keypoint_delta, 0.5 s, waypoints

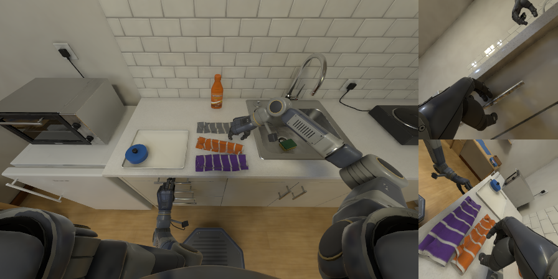R 131 516 416, 0 98 20, -100 0 1, 22, tips 15 21 124, 16 73 126, 7 44 74, -10 40 66, -22 39 59. L -196 736 282, 1 41 91, 0 91 -41, 34, tips 15 -23 125, 23 -71 126, 6 -71 125, -10 -40 66, -22 -39 60. Base. Head 0 52. Camera 1540, 0 78 62, 100 0 0

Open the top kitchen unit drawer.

R500500500495500500504500500t500500500i500500500m500500500r500500499l500500500 L500500500500482508500518492t500490500i500513500m500510500r500500499l501500499 B500500500
